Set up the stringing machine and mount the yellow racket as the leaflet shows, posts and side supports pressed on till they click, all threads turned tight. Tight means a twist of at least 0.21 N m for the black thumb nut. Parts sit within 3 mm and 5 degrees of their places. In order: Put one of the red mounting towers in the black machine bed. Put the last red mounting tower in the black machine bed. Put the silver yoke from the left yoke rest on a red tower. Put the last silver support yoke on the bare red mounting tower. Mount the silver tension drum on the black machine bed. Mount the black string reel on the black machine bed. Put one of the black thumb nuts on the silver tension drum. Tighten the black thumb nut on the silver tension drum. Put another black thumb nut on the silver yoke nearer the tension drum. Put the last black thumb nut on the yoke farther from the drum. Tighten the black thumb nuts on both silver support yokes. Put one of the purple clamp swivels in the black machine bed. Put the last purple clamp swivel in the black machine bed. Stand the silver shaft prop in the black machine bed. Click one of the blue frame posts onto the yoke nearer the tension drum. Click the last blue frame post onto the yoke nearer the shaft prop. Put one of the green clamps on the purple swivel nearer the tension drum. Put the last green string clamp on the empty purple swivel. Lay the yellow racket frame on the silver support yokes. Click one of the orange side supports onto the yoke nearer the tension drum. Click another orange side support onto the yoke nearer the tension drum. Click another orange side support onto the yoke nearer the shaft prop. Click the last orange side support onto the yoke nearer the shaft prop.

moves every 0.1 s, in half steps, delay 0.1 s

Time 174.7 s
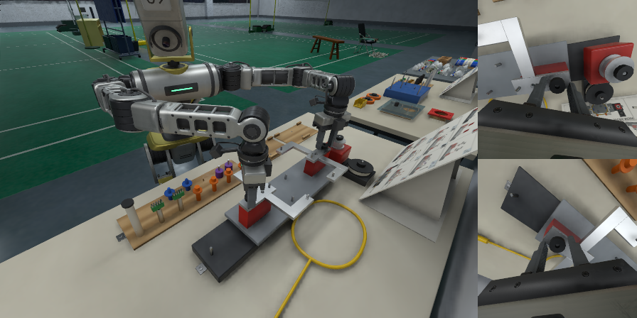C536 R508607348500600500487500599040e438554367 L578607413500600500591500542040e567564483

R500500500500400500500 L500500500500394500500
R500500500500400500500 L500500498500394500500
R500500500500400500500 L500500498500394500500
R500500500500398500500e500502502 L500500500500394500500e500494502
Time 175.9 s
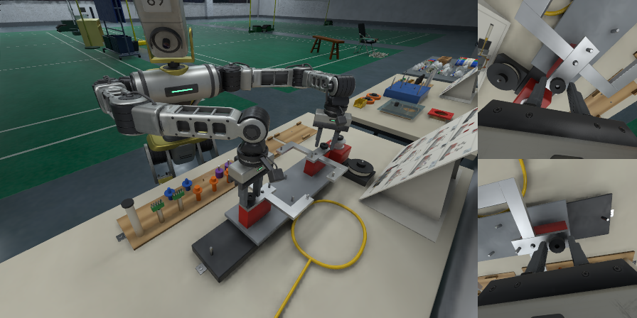C536 R508607348500600501435501424040e438556367 L578607413500600500403500526040e567565483

R500500500500398500500 L500500500500392500500
R500500500500400498500 L500500500500394500500
R500500500500400498500 L500502500500394500500
R500500500500400500500 L500500500500394500500
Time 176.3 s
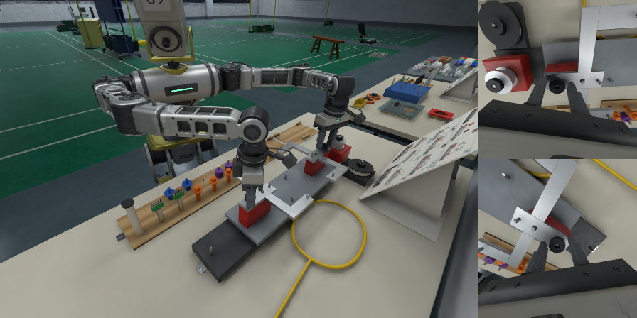C536 R508607348500600501507501400040e438556367 L578607413499600500415500447040e567565483

R500500500500400500500 L500500500500394500500
R500500500500400500500e500504500 L500500500500394500500e500494500
R500500500500400500500 L500500500502392500500
R500500500500400500500 L500500500502392500500
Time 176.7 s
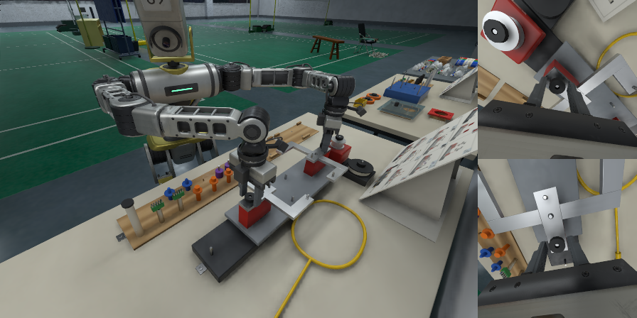C536 R508607348500600500575500434040e438557367 L578607413500600500481500402040e567564483

R500500500500406500500 L500500500500402500500
R500500500500442500500 L500500500500440500500
R500500500500480500500 L500500500500480500500
hold
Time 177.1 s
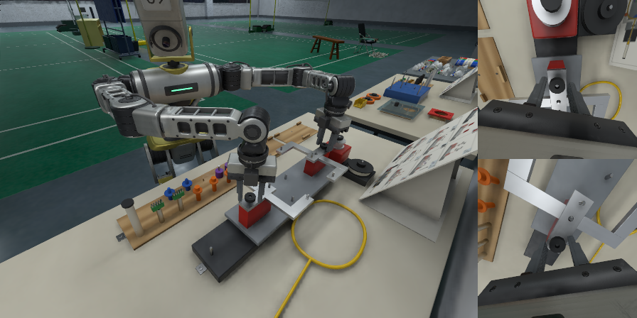C536 R508607348500600500600500492040e438557367 L578607413500600500547500412040e567564483

L500500500500500500500
hold
R500500500500500500479 L500500500500500500479
hold
hold
